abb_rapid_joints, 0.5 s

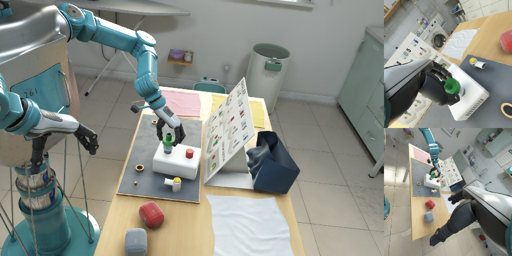R joints 65 55 -28 111 97 -94 -15, 426 -250 407, 0 0 -100, 44 90 1, 96, tips 15 -12 123, 21 106 124, 4 106 125. L joints 57 53 -75 117 29 -72 71, 469 218 144, -1 1 -100, -100 -3 1, 43, tips 15 -17 125, 24 -74 126, 6 -75 126. Torso joints 372. Camera 818 -625 871, -24 77 -59, 92 37 10
T_ROB_R: MoveAbsJ [65.3,55.4,-27.8,110.5,97.3,-94.3,-14.7], vmax, fine, tool0;
T_ROB_R: g_MoveTo 96.0;
T_ROB_R: Set_thumb [15.0,-12.0,123.1];
T_ROB_R: Set_index [21.2,105.7,124.2];
T_ROB_R: Set_middle [4.1,106.3,125.3];
T_ROB_L: MoveAbsJ [57.3,52.6,-75.5,117.2,28.7,-72.0,71.0], vmax, fine, tool0;
T_ROB_L: g_MoveTo 42.8;
T_ROB_L: Set_thumb [15.5,-16.7,124.8];
T_ROB_L: Set_index [23.8,-74.2,125.8];
T_ROB_L: Set_middle [6.4,-74.7,125.6];
Set_torso [371.6];

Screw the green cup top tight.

T_ROB_R: MoveAbsJ [65.2,55.4,-27.8,110.6,97.3,-94.2,-14.7], vmax, fine, tool0;
T_ROB_L: MoveAbsJ [70.4,59.1,-88.1,105.1,73.0,-38.9,-0.8], vmax, fine, tool0;
T_ROB_L: g_MoveTo 24.5;
T_ROB_L: Set_thumb [17.7,-45.1,117.2];
T_ROB_L: Set_index [22.8,-59.5,122.3];
T_ROB_L: Set_middle [6.3,-57.8,120.4];
